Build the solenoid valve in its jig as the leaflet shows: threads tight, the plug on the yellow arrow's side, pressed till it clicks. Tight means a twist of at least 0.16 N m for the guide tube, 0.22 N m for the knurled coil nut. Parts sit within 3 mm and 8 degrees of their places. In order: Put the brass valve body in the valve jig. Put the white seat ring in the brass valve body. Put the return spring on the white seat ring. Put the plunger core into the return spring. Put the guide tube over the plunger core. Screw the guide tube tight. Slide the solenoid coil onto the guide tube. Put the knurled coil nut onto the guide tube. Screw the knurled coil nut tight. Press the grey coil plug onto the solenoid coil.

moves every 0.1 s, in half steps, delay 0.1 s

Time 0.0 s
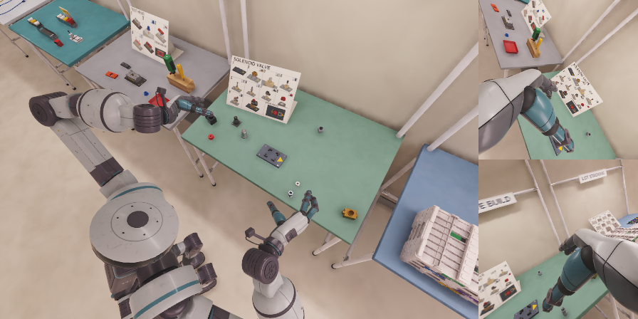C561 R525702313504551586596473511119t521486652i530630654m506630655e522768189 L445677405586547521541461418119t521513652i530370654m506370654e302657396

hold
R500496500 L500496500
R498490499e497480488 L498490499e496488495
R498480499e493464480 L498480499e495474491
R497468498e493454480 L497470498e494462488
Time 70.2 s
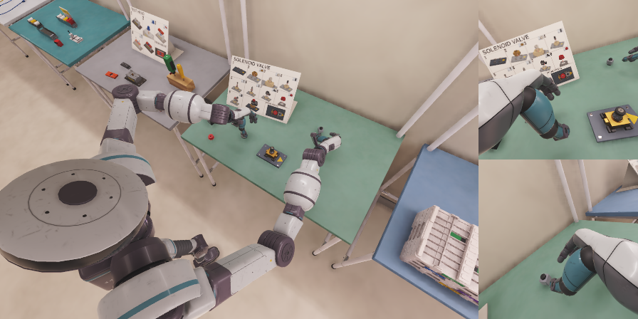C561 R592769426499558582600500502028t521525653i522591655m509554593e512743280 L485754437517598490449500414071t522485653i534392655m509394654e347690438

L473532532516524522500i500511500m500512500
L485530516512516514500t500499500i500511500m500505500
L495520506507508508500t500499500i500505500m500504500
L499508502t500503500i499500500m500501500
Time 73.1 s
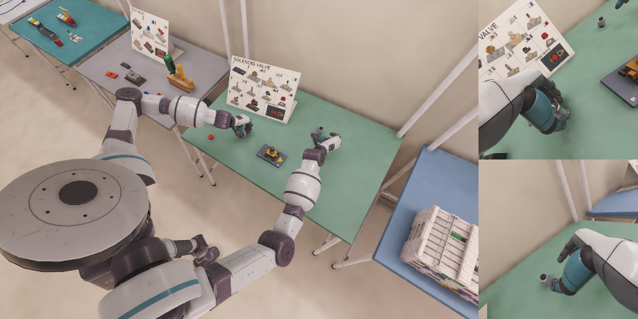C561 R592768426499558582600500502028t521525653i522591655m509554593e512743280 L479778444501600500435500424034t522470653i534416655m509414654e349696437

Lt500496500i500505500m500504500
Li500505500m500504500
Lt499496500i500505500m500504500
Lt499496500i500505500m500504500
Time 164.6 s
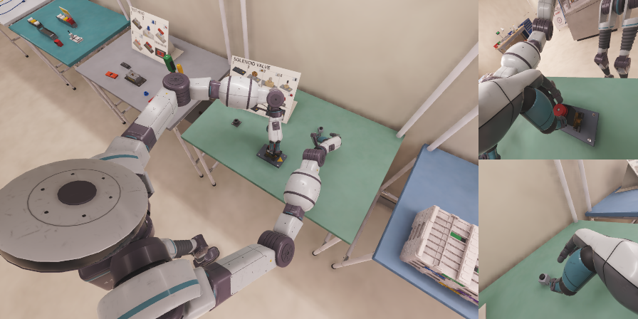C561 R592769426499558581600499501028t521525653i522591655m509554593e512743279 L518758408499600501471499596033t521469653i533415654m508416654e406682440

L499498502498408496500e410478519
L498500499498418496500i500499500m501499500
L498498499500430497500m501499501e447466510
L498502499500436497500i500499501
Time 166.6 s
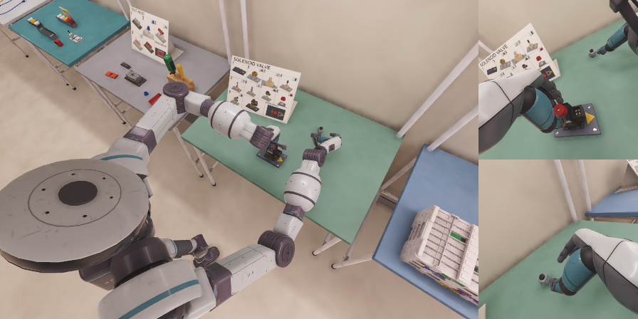C561 R592769426499558581600499501028t521525653i522591655m509554593e512743279 L517758408501600499469500405025t522465653i533420654m509419654e407694438

Li499506499
Li500505499
L502500501502514501500t500493498i500503499m500503499
L500500503499550502500e453478515
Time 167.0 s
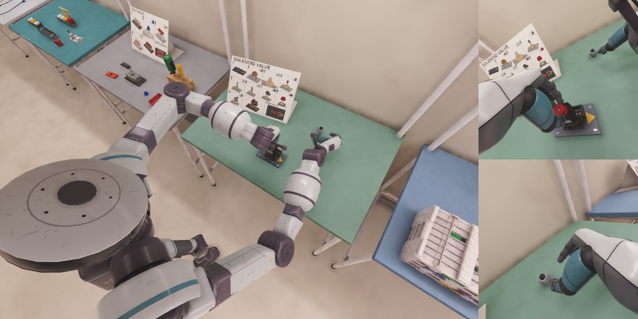C561 R592769426499558581600499501028t521525653i522591655m509554593e512743279 L517758408500600500466500406024t521464653i534420654m508420654e407694438

L499500502499580502500
L497500500498592499500t502491498i499503499
L499500502497594498500t501489498i499504499m500504499e415470518
L499500502497590498500t501488497i499505499
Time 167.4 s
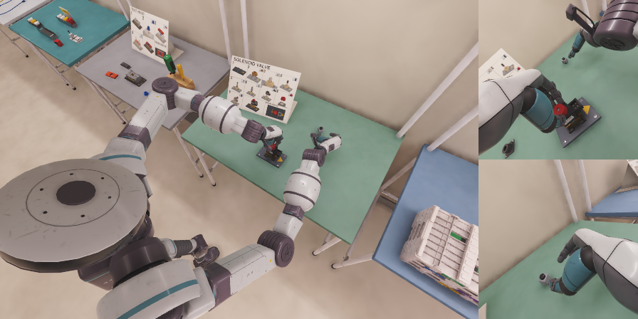C561 R592769426499558581600499501028t521525653i522591655m509554593e512743279 L517758408498600501417499444024t522464652i533420654m509420654e392688442

L499500502497582498500m500505498
L500500500497574498500i500506499e467466507
L500500500496568499500m500506498e490448507
L500500500496564499500e501448506
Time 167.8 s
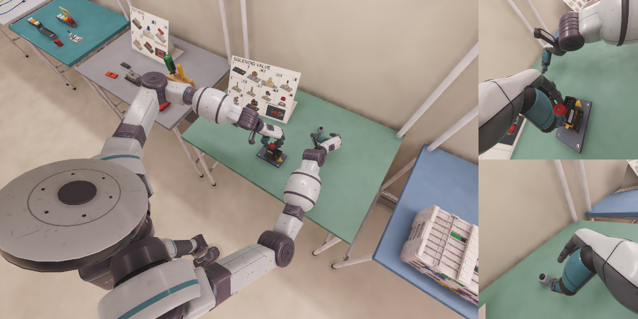C561 R592769426499558581600499501028t521525653i522591655m509554593e512743279 L517758408499600501400499497023t521464652i534420654m508419654e385680443

L502500501497560500500e508460503
L502500501497556500500
L500500500497556500500
L500500500497560500500
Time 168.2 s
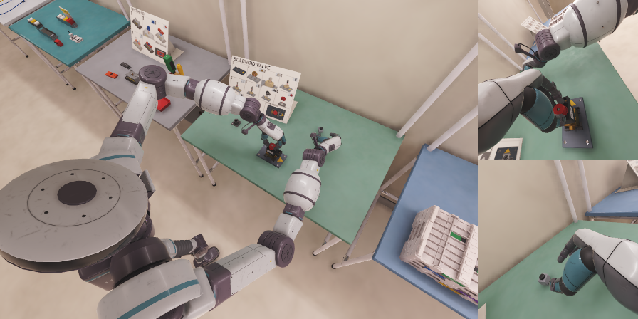C561 R592769426499558581600499501028t521525653i522591655m509554593e512743279 L517758408500600501408500540023t521464652i534420654m509420654e387676444

L500500500499562502500
L501500498499564502500e542518495
L500500500499574502500
L500500500499584502500
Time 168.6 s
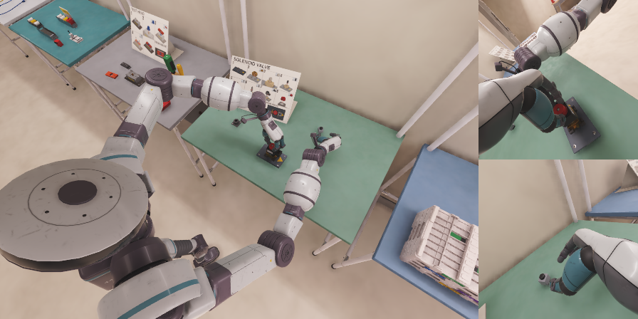C561 R592769426499558581600499501028t521525653i522591655m509554593e512743279 L517758408501600500438500578023t521464652i534420654m509420654e395680443

L501500498499590502500e585516482
L501500498500592503500
L503500500503594502500
L501500498503594502500e600500469
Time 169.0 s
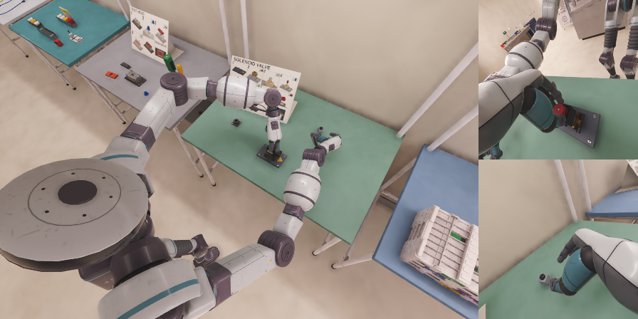C561 R592769426499558581600499501028t521525653i522591655m509554593e512743279 L518758408502600499501501600023t521464652i534420654m509420654e413684438

L500500500503594502500
L500500500503594502500e590490466
L500502500505594504500
L500500500505594504500e573484468
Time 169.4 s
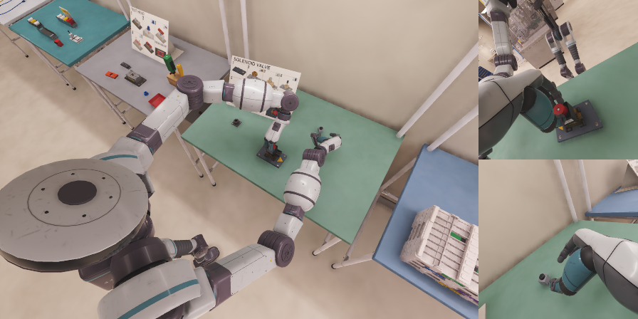C561 R592769426499558581600499501028t521525653i522591655m509554593e512743279 L518758408502600498564500577023t521464652i534420654m509420654e430682432

L500500500505568504500
hold
L499500502504506501500
Lt501489498
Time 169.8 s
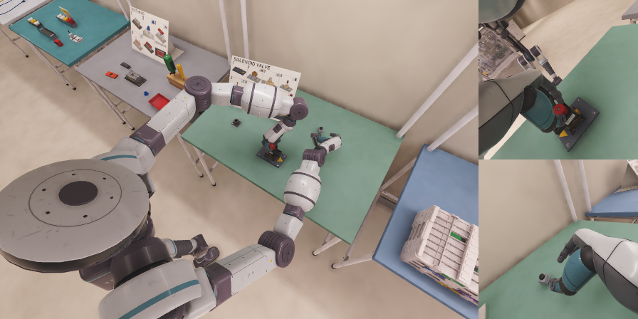C561 R592769426499558581600499501028t521525653i522591655m509554593e512743279 L518758408500600499584500554023t522464652i534421654m509420654e436681429

L499500502502500501500t501491498i499505499m500504498
Lt500496499i499502499m500502499
Lt500499500i500499500m500500501
L499500502501472498500t500500499m500499500
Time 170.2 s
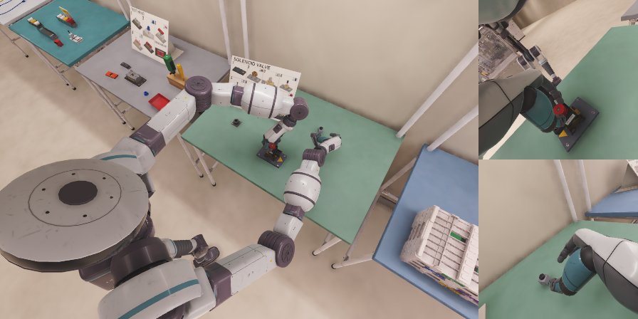C561 R592769426499558581600499501028t521525653i522591655m509554593e512743279 L518758408500600499584501554024t521465653i534420654m508420654e437681429

L499500502501434498500i500499500e460508519
L496500502500412500500t500501500i500499500m500498500
L499500502498406499500t501502500i500498500m500498500e427508532
L497502500498406499500t501503500i500497500m500496500
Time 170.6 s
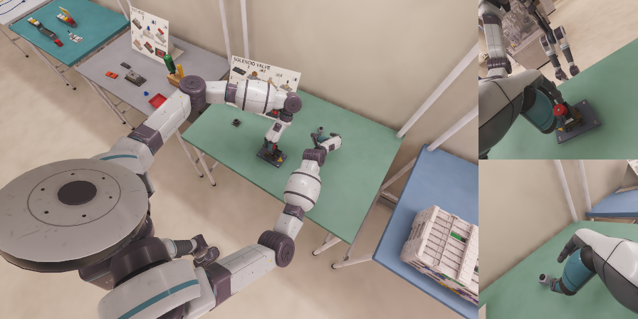C561 R592769426499558581600499501028t521525653i522591655m509554593e512743279 L518758408500600501542500591028t521467652i534418654m508418654e426683434

L500498500498406499500m500497500e408502535
L500496500500404497500t500501500i500497500m500497500
L497498500498404496500t500501501e400492529
L497498500498406496500
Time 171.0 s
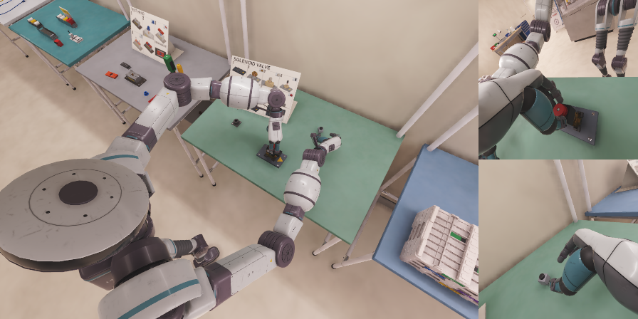C561 R592769426499558581600499501028t521525653i522591655m509554593e512743279 L518758408499600501474499597034t522469652i534415654m509415654e407682440

L497498500498410496500
L498502499498418496500e425480515
L500500500498428496500e443466512
L501498498500434497500
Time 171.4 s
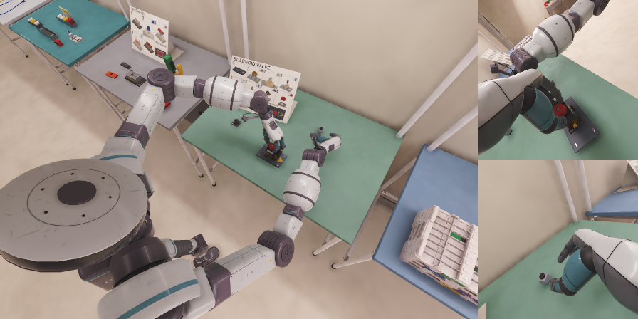C561 R592769426499558581600499501028t521525653i522591655m509554593e512743279 L517758408499600500424499564034t522470653i534415654m509414654e392677443

L500498497500438497500e468466506
L497502498500442497500
L498500499501444498500e479494501
L501498498501444498500e480522500
